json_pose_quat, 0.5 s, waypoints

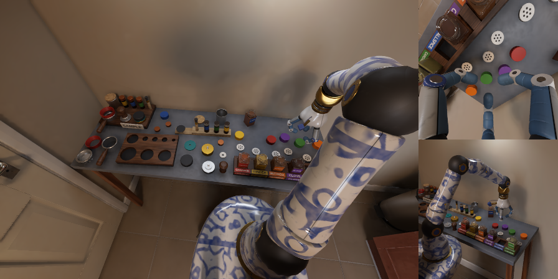R 486 -177 954, 0 -1 -100, 96 28 0, 38, tips 0 -28 132, 23 13 131, -22 13 131. Base. Camera 13 160 1519, 58 7 -81, 11 -99 0
{"arm": {"position": [0.486, -0.177, 0.954], "rotation": [0.003, 0.599, 0.800, -0.002], "gripper": 0.038, "thumb": [0.000, -0.028, 0.132], "index": [0.023, 0.013, 0.131], "middle": [-0.022, 0.013, 0.131]}, "base": [0.000, 0.000, 0.000]}

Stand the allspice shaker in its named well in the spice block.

{"arm": {"position": [0.575, -0.070, 0.955], "rotation": [0.002, 0.555, 0.832, 0.003], "gripper": 0.044, "thumb": [0.000, -0.030, 0.132], "index": [0.026, 0.015, 0.132], "middle": [-0.025, 0.015, 0.132]}}
